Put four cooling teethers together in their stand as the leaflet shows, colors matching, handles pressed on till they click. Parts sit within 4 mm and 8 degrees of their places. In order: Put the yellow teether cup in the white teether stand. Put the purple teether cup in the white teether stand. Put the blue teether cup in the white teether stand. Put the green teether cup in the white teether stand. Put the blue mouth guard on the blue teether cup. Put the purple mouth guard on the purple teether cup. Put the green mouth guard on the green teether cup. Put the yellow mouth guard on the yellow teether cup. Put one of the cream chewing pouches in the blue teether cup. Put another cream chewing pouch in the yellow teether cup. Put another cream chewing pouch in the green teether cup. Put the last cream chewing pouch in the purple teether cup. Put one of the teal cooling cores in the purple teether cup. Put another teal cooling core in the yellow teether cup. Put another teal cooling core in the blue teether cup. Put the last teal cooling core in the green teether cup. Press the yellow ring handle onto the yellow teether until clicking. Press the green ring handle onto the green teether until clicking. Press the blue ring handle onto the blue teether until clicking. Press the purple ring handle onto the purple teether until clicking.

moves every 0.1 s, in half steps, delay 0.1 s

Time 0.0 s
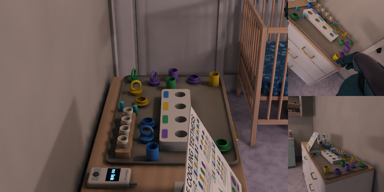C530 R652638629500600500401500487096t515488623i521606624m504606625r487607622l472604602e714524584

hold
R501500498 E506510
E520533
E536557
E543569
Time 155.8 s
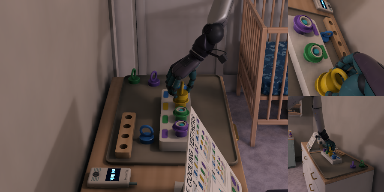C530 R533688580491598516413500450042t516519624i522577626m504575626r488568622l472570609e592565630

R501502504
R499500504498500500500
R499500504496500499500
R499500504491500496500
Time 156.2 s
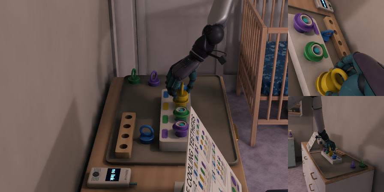C530 R533689581491598516413500450042t516519624i522577626m504575626r488568622l472570609e592566630

R499500504486500493500
R499502506484500491500
R499502506484502491500
R499502506484500491500
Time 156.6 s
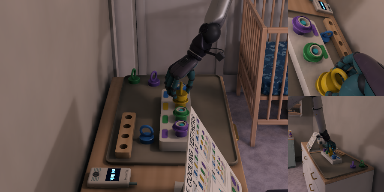C530 R532689581495600508413500450042t516519624i522577626m504575626r488568622l472570609e593567633

R499502504484500491500
hold
hold
hold
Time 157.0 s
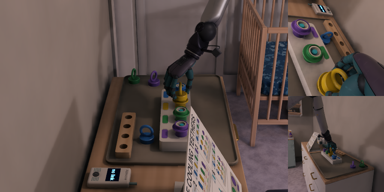C530 R532690582500600500413500450042t516519624i522577626m504575626r488568622l472570609e594568635

hold
R502500500
R502504500
R502510500
R500512500
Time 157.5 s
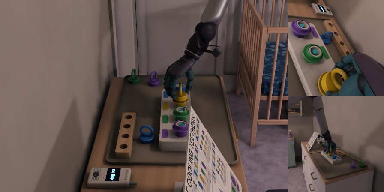C530 R532691582500600500413500451042t516519624i522577626m504575626r488568622l472570609e594569635

R502512500
R502512500
R504514499t502532491i498479495m501487496
R502518500t502536488i498477494m501486495
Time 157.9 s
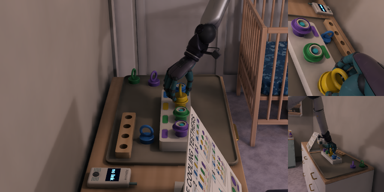C530 R532692582499600500413499451042t516518624i522576626m504575626r488568622l472570609e593571636

R502522500t503540486i498475493m501485495
R504526499i499476494m500487496
R504526501
Rm501488497
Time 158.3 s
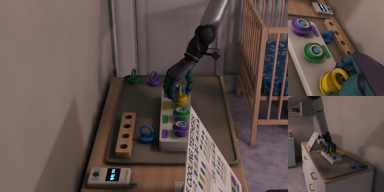C530 R532693581499600500413499450042t515518624i521575625m503574624r488568622l472570609e593572636

hold
hold
R504512501
R504502501
R502496502
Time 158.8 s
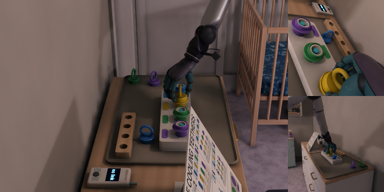C530 R532693581499600500413499450042t515518624i521576625m504574625r488568622l472570609e593572636

R502494502
hold
R504496499t503532491i499482496m500490498
R504496499t501511498i500494499m500496499
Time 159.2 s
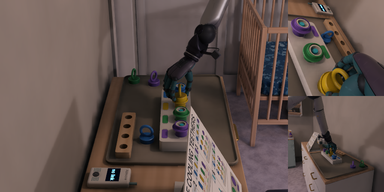C530 R532692582499600500413500451042t515518624i521576625m504575625r488568622l472570609e593571636

R504494499t500499500i500501500m500501500r500501500l500501500
Rt500497500i500503500m501503500r500504500l500504500
R502494500t500495500i500504500m500505500r500506500l500506500
R502484500t500486500i500513500m500513500r500513500l500518500
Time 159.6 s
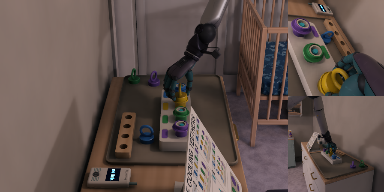C530 R532691581500600500413500451046t515516624i521578625m503577626r488570622l472571609e593570635

R500470502t500489500i500510500m500510500r500514500
R498450509500506500500t500494500i500504500m500505500r500512500
R490438521500512500500t500501500
R475444546500524500500
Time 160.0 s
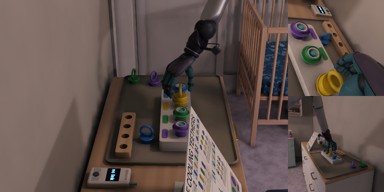C530 R532687582499600500413500451068t515505624i521589625m504587626r488585622l472589609e595565634

R458460572500534500500
R444478594500542500500
R438490601500544500500
R438500603500544500500
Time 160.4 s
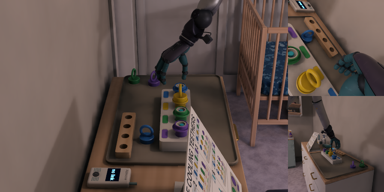C530 R525679593500600500405500468065t515507624i521587626m503587626r488587622l472589609e597557629

R438506603500544500500
R440510603500544500500
R440512603500544500500
R440514603500544502500
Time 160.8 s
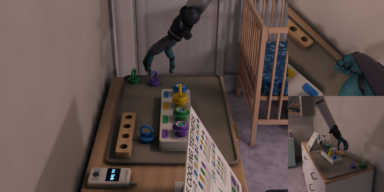C530 R514680611500600499400500494065t515507624i521587626m503587626r488587622l472589609e593557624

R440518603502544502500
R442520602502544502500
R440522601502544502500e429568386
R440522601502544502500e428594383
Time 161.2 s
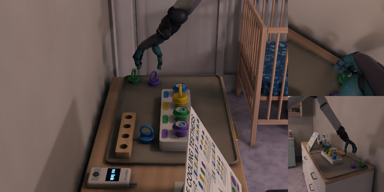C530 R503684629500600499402501521065t515507624i521587626m503587626r488587622l472589609e584563612

R439522595502542502500e435616397
R445524586502540502500
R456528573502534500500
R470530551500526500500
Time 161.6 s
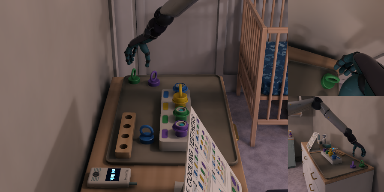C530 R492688647500600499411500546065t515507624i521587626m503587626r488587622l472589609e573581595

R482528532500518500500
R492518518502512502500
hold
hold
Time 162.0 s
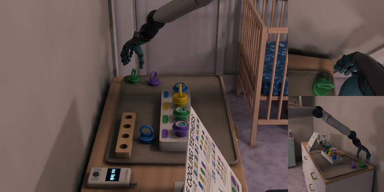C530 R488693654500600499418501557065t515507624i521587626m503587626r488587622l472589609e570595593

hold
hold
hold
R506510499
R506524499
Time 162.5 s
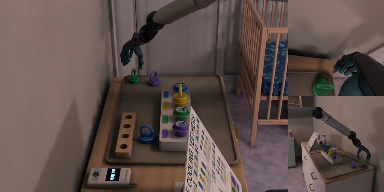C530 R487693654500600500419500558065t515507624i521587626m503587626r488587622l472589609e570596592

R506538499498500498500
R504548499
R504550499
R504548501
